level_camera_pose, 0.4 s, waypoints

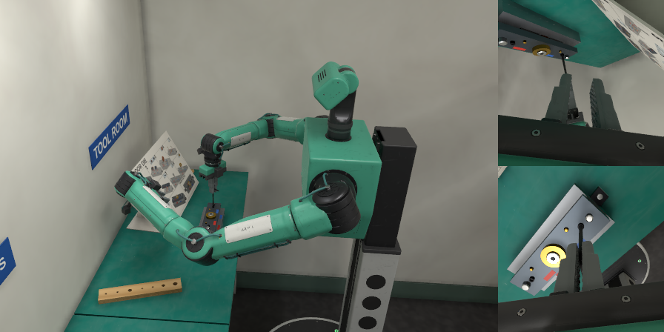R -124 929 1556, 0 100 0, 67 0 75, 4. L -297 876 1401, 42 64 65, -61 -33 72, 22. Base. Camera 1071, 1 46 89, 100 -3 0
R469732639500600500567500575004 L426719600542564565439467572022 B500500500

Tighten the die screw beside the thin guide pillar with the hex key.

R469733639500600500579500562000
